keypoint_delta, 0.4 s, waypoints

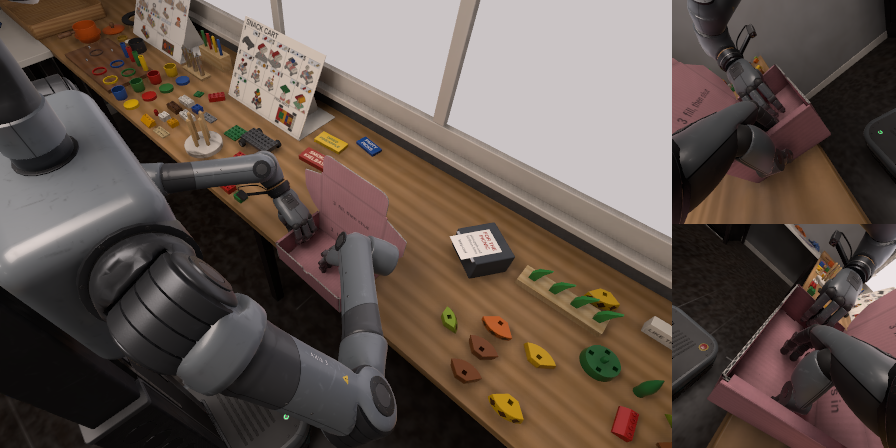R 4 892 522, 1 100 1, -72 -1 69, 76, tips 17 0 124, 28 93 125, 6 93 124, -17 93 121. L -114 876 643, 8 99 -7, -71 11 70, 3, tips 17 -40 121, 25 -59 125, 6 -59 124, -14 -61 120. Base. Camera 1710, 0 79 62, 100 0 0

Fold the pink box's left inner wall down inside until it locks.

R500507499505499492498502498t500497499i500500500m500500502r500500500 L518510484470497528464505534t505471485i498521491m500511495r500502499 B500500500
